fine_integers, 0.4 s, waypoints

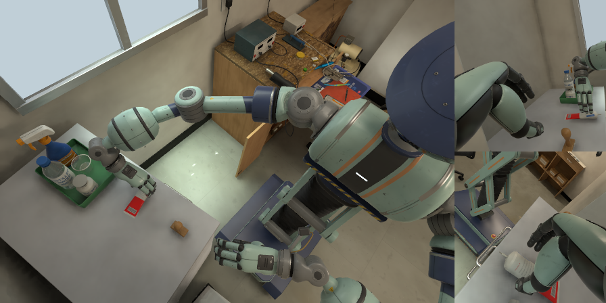R 488 -514 915, 1 1 -100, -28 96 1, 58, tips 15 10 124, 21 83 125, 4 84 125, -12 84 122. L 448 -139 1099, 15 -68 -72, -66 48 -59, 44, tips 14 -17 125, 21 -76 125, 4 -76 125, -12 -77 122. Camera 557 -120 1785, -39 -27 -88, -68 72 8
48835,-51372,91507,-4450,31011,121,5803,1465,1022,12418,2097,8299,12535,405,8352,12513,-1242,8420,12167,44835,-13931,109900,10730,-25846,11130,4422,1440,-1708,12456,2097,-7610,12539,411,-7649,12505,-1238,-7723,12165

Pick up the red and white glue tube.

48842,-50915,87047,-4559,30995,72,5771,1467,1022,12404,2093,8340,12501,407,8302,12577,-1245,8425,12165,44832,-13926,109905,10730,-25846,11130,4452,1451,-1685,12457,2091,-7617,12603,411,-7655,12509,-1241,-7760,12161
